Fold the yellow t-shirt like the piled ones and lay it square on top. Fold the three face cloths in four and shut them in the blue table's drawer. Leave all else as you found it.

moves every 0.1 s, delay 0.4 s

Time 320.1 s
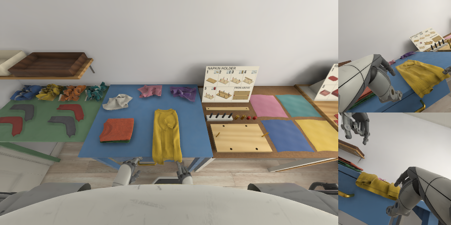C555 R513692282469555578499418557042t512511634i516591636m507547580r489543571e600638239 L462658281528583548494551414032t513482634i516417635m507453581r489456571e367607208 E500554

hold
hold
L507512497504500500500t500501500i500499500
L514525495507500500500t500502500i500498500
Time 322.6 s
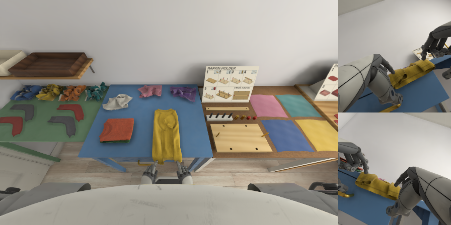C554 R513692284469555578499418557042t512511634i516591636m507547580r489543571e599638239 L481692284531555578500582443043t512490634i516409635m507453581r489456571e397635219 E500554

R500501517 L500500516500500501500
R500501518 L500501517
R500500518 L500500518
R500499517i500498500 L500499517i500503500
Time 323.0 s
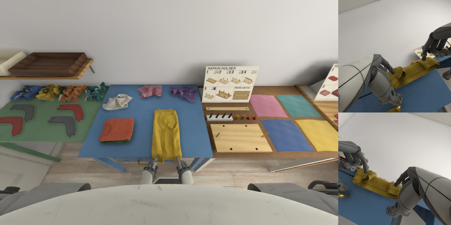C555 R513693290469554578499418557043t512511634i517591636m507547580r489543571e599638244 L481693291531554578500582443043t512490634i516408635m507453581r489456571e398636223 E500554

R500496513 L500496513t500498500i500505500m500500499
R500492507t500505500i500494500m500500499r500500499 L500492507t500492500i500509500m500500497r500500498
R501488503500500501500t500501500i499498500m500500501r500500501 L500488503t500498500i500503500m500500501r499500500
R501486499i500498500 L500486499t500499500i500503500m500500501r500500501
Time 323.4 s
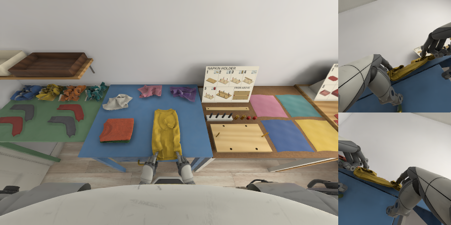C555 R513693298469554578499418557044t512511634i517594636m507547580r489543571e599638248 L481693298530555578500582443044t512490634i516407635m507453581r489456571e398637227 E500554

R500487496t500507500i500494500m500500499r500500499 L499487496t500493500i500506500m500500499r500500499
R500490494t500507500m500500497r500500497 L499490494t500492500m500500497r500500497
R500494495t500508499i500493499m500500496 L500494495t500493500i500507500m500500496
Rt500506499i500494499m500500497r500500497 Lt500501500i500496500m500500502r500500502
